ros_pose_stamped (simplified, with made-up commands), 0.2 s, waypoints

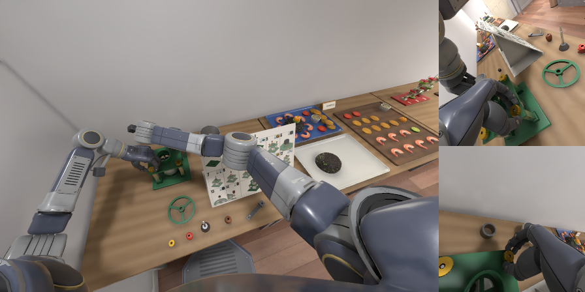R 577 126 137, 0 0 -100, 89 -45 0, 21, tips 14 27 125, 25 63 127, 6 63 126, -10 43 56, -22 42 51. L 462 225 137, 0 0 -100, -10 99 0, 22, tips 15 -26 124, 24 -63 125, 6 -63 125, -10 -43 56, -22 -42 51. Base. Camera 108 -11 690, 61 -10 -79, -17 -99 0
right_pose: {position: {x: 0.5773, y: 0.1265, z: 0.1367}, orientation: {x: 0.852, y: 0.523, z: 0.001, w: 0.002}}
right_gripper: {position: 0.0213}
right_thumb: {thumb_x: 0.0143, thumb_y: 0.0267, thumb_z: 0.1247}
right_index: {index_x: 0.0247, index_y: 0.0628, index_z: 0.1265}
right_middle: {middle_x: 0.0057, middle_y: 0.0631, middle_z: 0.1258}
right_ring: {ring_x: -0.0102, ring_y: 0.0429, ring_z: 0.0557}
right_little: {little_x: -0.0219, little_y: 0.0415, little_z: 0.0506}
left_pose: {position: {x: 0.4625, y: 0.2253, z: 0.1368}, orientation: {x: -0.050, y: 0.999, z: -0.002, w: 0.001}}
left_gripper: {position: 0.0218}
left_thumb: {thumb_x: 0.0150, thumb_y: -0.0261, thumb_z: 0.1242}
left_index: {index_x: 0.0239, index_y: -0.0626, index_z: 0.1250}
left_middle: {middle_x: 0.0057, middle_y: -0.0632, middle_z: 0.1252}
left_ring: {ring_x: -0.0101, ring_y: -0.0426, ring_z: 0.0560}
left_little: {little_x: -0.0218, little_y: -0.0419, little_z: 0.0505}
base: {forward: 0.0000, left: 0.0000, turn_left: 0.000}

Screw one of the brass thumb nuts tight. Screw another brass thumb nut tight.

right_pose: {position: {x: 0.5768, y: 0.1268, z: 0.1365}, orientation: {x: 0.732, y: 0.682, z: 0.001, w: -0.001}}
right_gripper: {position: 0.0319}
right_thumb: {thumb_x: 0.0154, thumb_y: 0.0234, thumb_z: 0.1238}
right_index: {index_x: 0.0236, index_y: 0.0710, index_z: 0.1253}
right_middle: {middle_x: 0.0057, middle_y: 0.0701, middle_z: 0.1248}
right_ring: {ring_x: -0.0102, ring_y: 0.0406, ring_z: 0.0620}
right_little: {little_x: -0.0220, little_y: 0.0404, little_z: 0.0548}
left_pose: {position: {x: 0.4629, y: 0.2259, z: 0.1368}, orientation: {x: -0.248, y: 0.969, z: 0.001, w: 0.001}}
left_gripper: {position: 0.0283}
left_thumb: {thumb_x: 0.0149, thumb_y: -0.0239, thumb_z: 0.1241}
left_index: {index_x: 0.0237, index_y: -0.0680, index_z: 0.1250}
left_middle: {middle_x: 0.0055, middle_y: -0.0689, middle_z: 0.1252}
left_ring: {ring_x: -0.0101, ring_y: -0.0415, ring_z: 0.0580}
left_little: {little_x: -0.0218, little_y: -0.0409, little_z: 0.0515}
base: {forward: 0.0001, left: 0.0001, turn_left: 0.000}
